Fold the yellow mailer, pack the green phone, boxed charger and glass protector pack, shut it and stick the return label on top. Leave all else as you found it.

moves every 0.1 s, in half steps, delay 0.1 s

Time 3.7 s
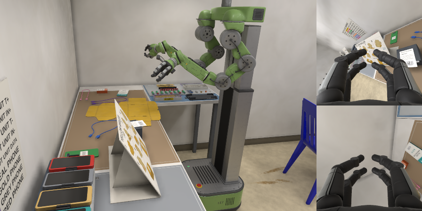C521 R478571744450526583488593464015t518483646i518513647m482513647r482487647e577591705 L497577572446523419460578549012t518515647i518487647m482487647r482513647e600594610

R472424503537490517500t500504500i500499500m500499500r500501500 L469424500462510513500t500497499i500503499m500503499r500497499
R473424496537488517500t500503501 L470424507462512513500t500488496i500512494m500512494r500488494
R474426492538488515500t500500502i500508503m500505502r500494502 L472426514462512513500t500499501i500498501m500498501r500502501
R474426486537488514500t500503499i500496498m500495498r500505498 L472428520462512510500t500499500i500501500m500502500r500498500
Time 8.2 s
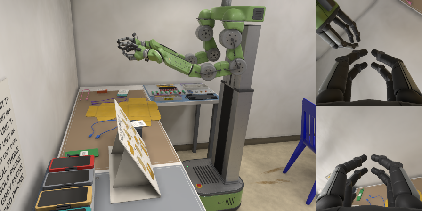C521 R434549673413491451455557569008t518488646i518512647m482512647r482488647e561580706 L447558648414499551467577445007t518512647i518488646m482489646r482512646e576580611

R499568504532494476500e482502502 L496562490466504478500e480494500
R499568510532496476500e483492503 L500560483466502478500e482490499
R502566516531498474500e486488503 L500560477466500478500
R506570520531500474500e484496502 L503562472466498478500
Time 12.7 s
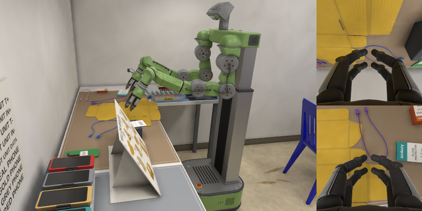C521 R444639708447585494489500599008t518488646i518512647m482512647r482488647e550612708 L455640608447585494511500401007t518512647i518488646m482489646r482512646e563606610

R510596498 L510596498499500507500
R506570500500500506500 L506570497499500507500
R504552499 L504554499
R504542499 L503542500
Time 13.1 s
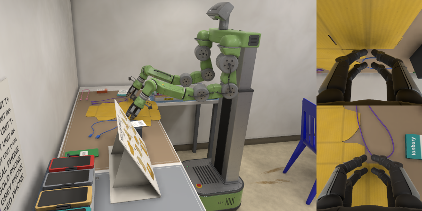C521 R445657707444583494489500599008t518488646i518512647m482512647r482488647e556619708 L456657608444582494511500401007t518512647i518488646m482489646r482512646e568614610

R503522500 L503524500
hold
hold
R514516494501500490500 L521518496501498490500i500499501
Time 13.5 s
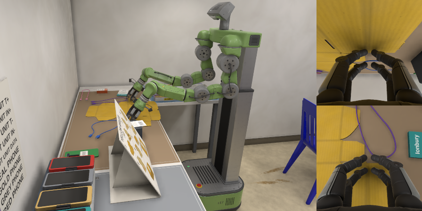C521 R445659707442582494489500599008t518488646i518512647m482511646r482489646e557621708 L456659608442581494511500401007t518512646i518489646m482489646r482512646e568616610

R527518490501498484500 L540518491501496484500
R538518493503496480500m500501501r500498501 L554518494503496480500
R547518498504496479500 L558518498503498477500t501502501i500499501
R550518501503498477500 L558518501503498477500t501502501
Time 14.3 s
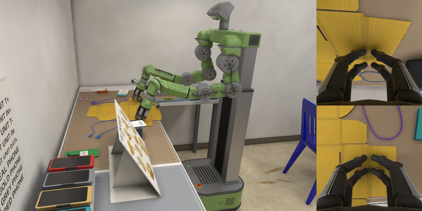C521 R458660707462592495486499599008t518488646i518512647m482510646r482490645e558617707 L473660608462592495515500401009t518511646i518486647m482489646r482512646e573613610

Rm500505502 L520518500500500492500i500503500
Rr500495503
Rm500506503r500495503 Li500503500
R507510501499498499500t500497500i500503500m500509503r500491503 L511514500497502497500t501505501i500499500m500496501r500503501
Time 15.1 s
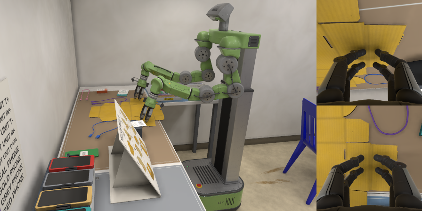C521 R461655706471594483480511597023t518480646i518519647m482525648r482474648e555615709 L479659611463592491508493401022t519522647i518483646m482482647r482518647e577616611

R493464493467482488500m500495499r500505499 L530492535473526510500t499497500i500499500
R490468493467482488500m500494499r500505499 L529492534472526512500
R490472493467482488500 L529492534472526512500i500501500
R491472492469482489500 L527492532473526510500t500499500
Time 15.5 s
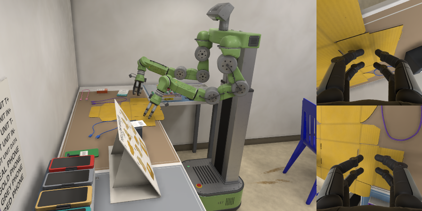C521 R459648704483590459470535589026t518479647i518521647m482522647r482478647e546607714 L485657618453586481491474404024t518520647i518480646m482481647r482519646e587619613

R493474490469482489500 L527492532473526510500t500499500
R493478490469482489500 L529494534473524510500
R491482492469482489500 L529496534475524512500
R493486493469482489500 L527494532475526512500
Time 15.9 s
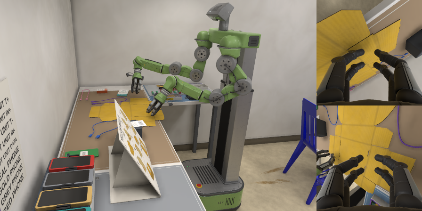C521 R457643702496579439463556574026t518479647i518521647m482521647r482478647e536599719 L490655624443578475477455414022t518519647i518481646m482481647r482519646e595622612

R493488493467482488500 L529494531473526510500
R493488490467482488500e463482517 L530496532473526510500e528530486
R491488492469482489500 L531498536475526512500
R491490492469482489500 L536500541475526512500
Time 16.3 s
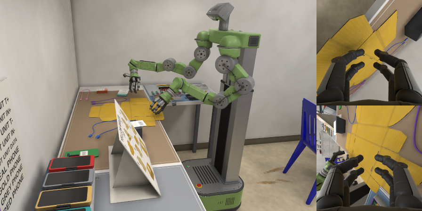C521 R456640700511562423460574554026t518479647i518521647m482521647r482478647e524593725 L496653631432568473466438429022t518519647i518481646m482481647r482519646e602625610

R491488492470484490500 L540504542475524512500
R494492492473486490500 L543506545475524512500
R499494493482490493500 L547510549476524510500
L553512555473524510500
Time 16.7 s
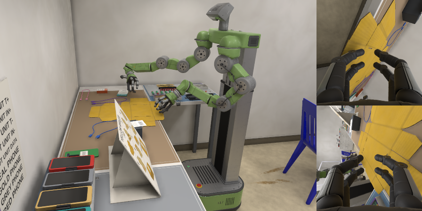C521 R454637699525544414461586532026t518479647i518521647m482521647r482478647e511590730 L503654641422557474461424448022t518519647i518481646m482481647r482519646e608628605

L557514556473526510500
L557514556475526512500
L553518555475526512500
L547524552475526512500
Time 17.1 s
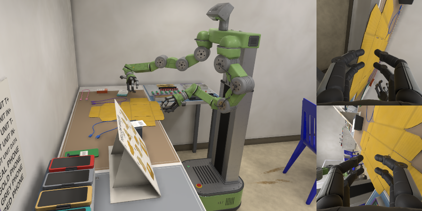C521 R454637698526542413461587531026t518479647i518521647m482521647r482478647e509588730 L513656651415548478460414468022t518519647i518481646m482481647r482519646e609629600

L530544538473526510500
L514562522473526510500
L504552510482518507500
R504496499
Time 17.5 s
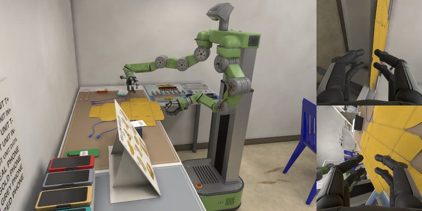C521 R454637698526542413461587531026t518479647i518521647m482521647r482478647e509589730 L519666660408536487464407495022t518519647i518481646m482481647r482519646e608632598

hold
hold
L501500499
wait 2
R503498497 L503500497
hold
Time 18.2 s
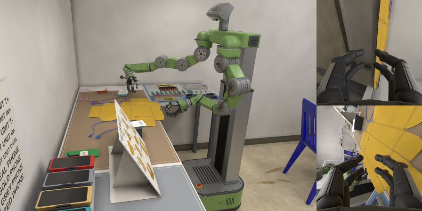C521 R454637698526542413461587531026t518479647i518521647m482521647r482478647e509589730 L519667660407536488465407496022t518519647i518481646m482481647r482519646e608632597

L501500499
hold
hold
L483496497t500496500i500504500m500504499r500496500
L465494496t500496499i500505499m500507498r500495499
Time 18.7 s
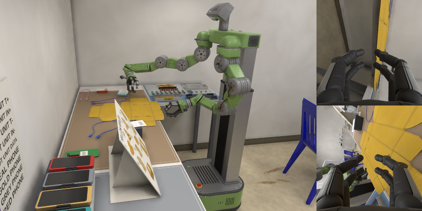C521 R454637698526542413461587531026t518479647i518521647m482521647r482478647e509589730 L519667660407536488465407496022t518519647i518481646m482481647r482519646e608632597

L455492495500498503500t500488496i500516494m500518493r500484494
L456492496t500499500i500501500m500501500r500499500
L458492495t500493498i500509497m500508497r500491497
L459494493501500501500t500505502i500494503m500493503r500506503
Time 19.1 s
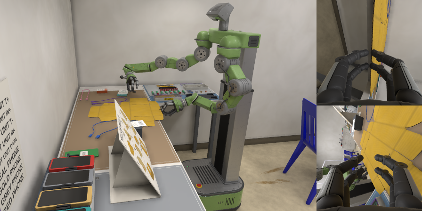C521 R454637698526542413461587531026t518479647i518521647m482521647r482478647e509589730 L510666659407535487466406496006t518511645i518490644m482491644r482510644e607633601

L473496496
Lt500506502i500494503m500493503r500507503
Lt500502501i500497501
L504498499t500498500i500502500m500501500r500498500
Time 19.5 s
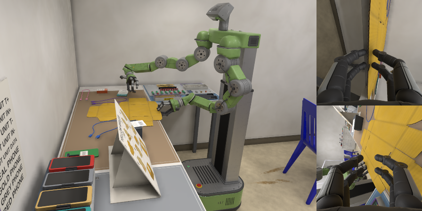C521 R454637698526542413461587531026t518479647i518521647m482521647r482478647e509589730 L505665659407534487466406495014t518515646i518486647m482486646r482514646e607633604

Lt500495500i500505500m500505500r500495500
Lt500495500
Lt500495500i500505500m500504500r500495500
Lt500495500i500505500m500505500r500495500
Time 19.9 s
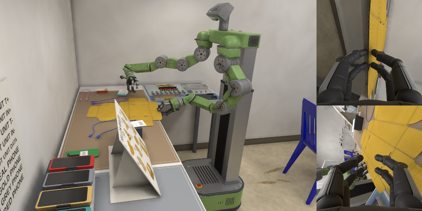C521 R454637698526542413461587531026t518479647i518521647m482521647r482478647e509589730 L505665659407534488466406495005t518511647i518489647m482490647r482510647e607633604

Lt500495500i500505500m500505500r500495500
Lt500501500i500501500m500505500r500500499
Lt500494497i500509496m500507497r500491496
Lt500484492i500523488m500520489r500478488
Lt500475486i500533479m500530480r500466479
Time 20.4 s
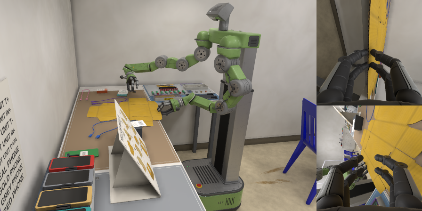C521 R454637698526542413461587531026t518479647i518521647m482521647r482478647e509589730 L505665659407534488466406495002t518509647i518491647m482493647r482509647e607633603

Lt500475485i500535476m500531478r500465477
Li500536475m500526483r500468479
Lt500478486m500528480r500468478
hold
hold
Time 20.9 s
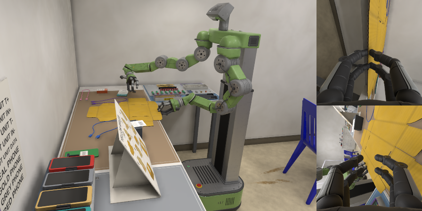C521 R454637698526542413461587531026t518479647i518521647m482521647r482478647e509589730 L505665659407534488466406495000t519505645i518493647m482497644r482506645e607633603

hold
L517502494500500500500
L534502491499502501500
L544504492
L544506498499500504500
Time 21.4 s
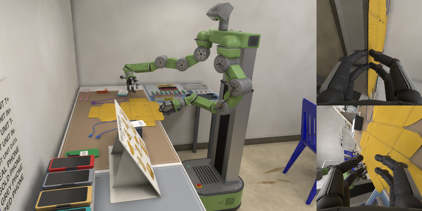C521 R454637698526542413461587531026t518479647i518521647m482521647r482478647e509589730 L509665658406533489467406496000t519505645i518493647m482497644r482506646e608633601

L538510501499500510500
L530514498496500516500t500479487i500536474
L518520496495500523500
L510524493495500528500
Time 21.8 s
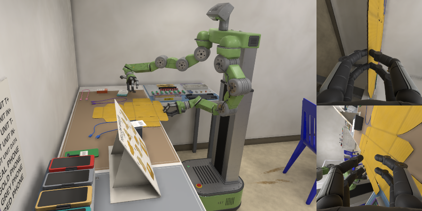C521 R454637698526542413461587531026t518479647i518521647m482521647r482478647e509589730 L515666658404527489473404497000t519505645i518493647m482497644r482506645e608634597

L506518494497500520500
hold
hold
L503506497t500484491i500528482m500522486r500474484
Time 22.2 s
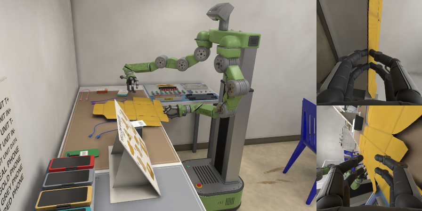C521 R454637698526542413461587531026t518479647i518521647m482521647r482478647e509589730 L516669657402514489486401499000t519505645i518493647m482497644r482506645e608636598

Lt500494497i500511495m500508496r500490496
L503506497t500501500i500499500m500499500r500500501
L501504499r500502500
L494502497500496500500t500501500i500498500m500497501r500502500
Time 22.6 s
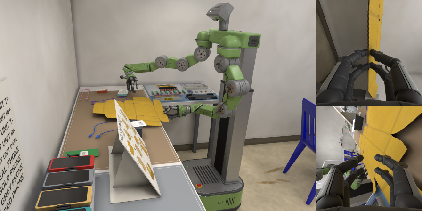C521 R454637698526542413461587531026t518479647i518521647m482521647r482478647e509589730 L516669657402514489486401499001t519508646i518491647m482497644r482507646e608636598

L486498497500494500500t500501499i500498499m500497500r500502499
L479494499501494499500t500502499i500496500m500496500r500503500
L480494497501494499500t500502499r500503500
L487496499r500502499
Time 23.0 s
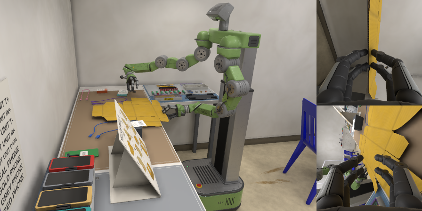C521 R454637698526542413461587531026t518479647i518521647m482521647r482478647e509589730 L513669657402514485486401499006t519511645i518489647m482493644r482511646e607637600

Lr500501499
hold
Lt500503501i500504499m500498502r500503501
Li500506499m500500502
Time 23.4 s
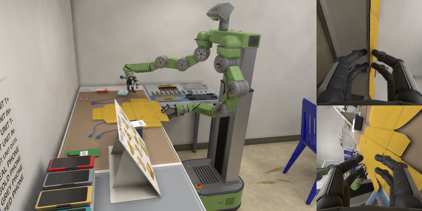C521 R454637698526542413461587531026t518479647i518521647m482521647r482478647e509589730 L512668657402514484486401498009t519513645i518487647m482492644r482513645e607637601

Li500506500
Li500505500m500503501r500501501
Li500504500m500504500
Lm500504500
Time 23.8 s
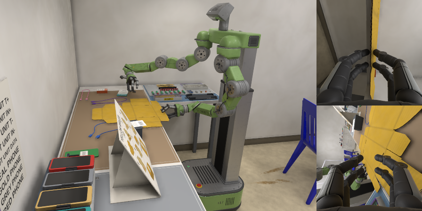C521 R454637698526542413461587531026t518479647i518521647m482521647r482478647e509589730 L511669657402514484486401498006t519516646i518494647m482492647r482517647e607637601

Lt500491497i500512494m500512494r500486495
Lt500482492i500524485m500523486r500473487
Lt500476487i500530477m500529478r500465479
Li500529479m500527481r500468481
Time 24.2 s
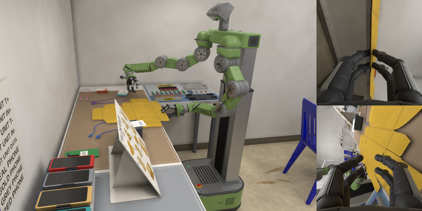C521 R454637698526542413461587531026t518479647i518521647m482521647r482478647e509589730 L511668657402514484486401498000t519513645i518499645m482499644r482513645e607637601

hold
Lt500479489
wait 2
L503486497504500484500
L503470497507500470500
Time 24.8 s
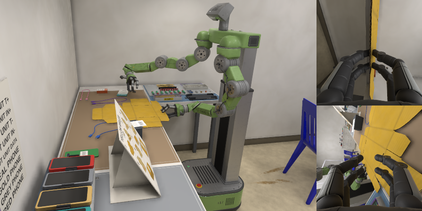C521 R454637698526542413461587531026t518479647i518521647m482521647r482478647e509589730 L511668657402514484486401498000t519512645i518499644m482499644r482512645e607637601

L506464491505502469500
L510472484504504476500
L515484476503508489500
L519492469501510496500
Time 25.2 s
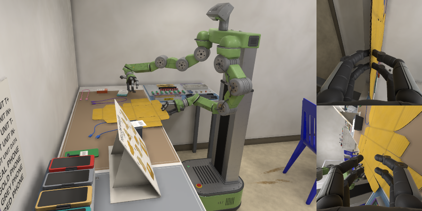C521 R454637698526542413461587531026t518479647i518521647m482521647r482478647e509589730 L512663655406532486468405496000t519512645i518499644m482499644r482512645e609632598

Re500498500 L522498466500510500500e532494456
Re500496500 L521504467500510503500e531502457
Re500496500 L517518477496506516500e515518470
Re497508500 L513534487495500528500
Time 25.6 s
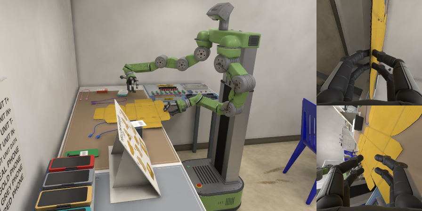C521 R454637698526542413461587531026t518479647i518521647m482521647r482478647e509588730 L516663649406534493467406498000t519512645i518499644m482499644r482512645e615631589

L510542496493498535500
L508540497492498537500
L507528499495498526500
hold
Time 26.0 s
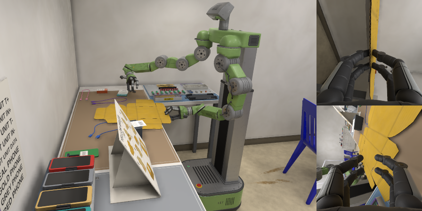C521 R454637698526542413461587531026t518479647i518521647m482521647r482478647e509588730 L517669648401511492489401502000t519512645i518499644m482499643r482512645e614636588

hold
hold
R507504479t500501500i500499500m500499500r500502500e508524489 L514506491501496499500
R509512459499500501500e518544476 L524512484501492501500
